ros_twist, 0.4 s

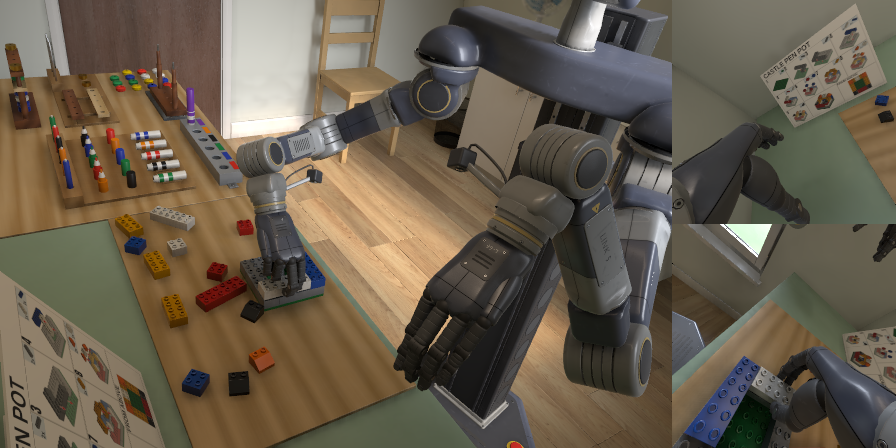R 451 -198 56, 1 0 -100, 23 97 0, 27, tips 15 25 124, 24 67 125, 7 67 125, -10 43 56, -22 42 51. L 547 187 287, 0 0 -100, -100 0 0, 96, tips 15 12 123, 21 -106 124, 4 -106 125, -13 -107 122, -28 -104 102. Base. Camera 962 393 718, -61 -57 -55, -74 66 12

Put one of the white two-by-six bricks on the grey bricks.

right_twist: {linear: {x: 0.000, y: 0.000, z: 0.000}, angular: {x: 0.00, y: 0.00, z: 0.00}}
right_gripper: {position: 0.036}
right_thumb: {thumb_x: -0.002, thumb_y: -0.012, thumb_z: 0.000}
right_index: {index_x: 0.000, index_y: 0.016, index_z: 0.001}
right_middle: {middle_x: 0.000, middle_y: 0.015, middle_z: 0.001}
right_ring: {ring_x: 0.000, ring_y: 0.000, ring_z: 0.000}
right_little: {little_x: 0.000, little_y: 0.000, little_z: 0.000}
left_twist: {linear: {x: 0.000, y: -0.001, z: 0.000}, angular: {x: 0.00, y: 0.00, z: 0.00}}
left_gripper: {position: 0.096}
left_thumb: {thumb_x: 0.000, thumb_y: 0.000, thumb_z: 0.000}
left_index: {index_x: 0.000, index_y: 0.000, index_z: 0.000}
left_middle: {middle_x: 0.000, middle_y: 0.000, middle_z: 0.000}
left_ring: {ring_x: 0.000, ring_y: 0.000, ring_z: 0.000}
left_little: {little_x: 0.000, little_y: 0.000, little_z: 0.000}
cmd_vel: {linear: {x: 0.000, y: 0.000}, angular: {z: 0.000}}
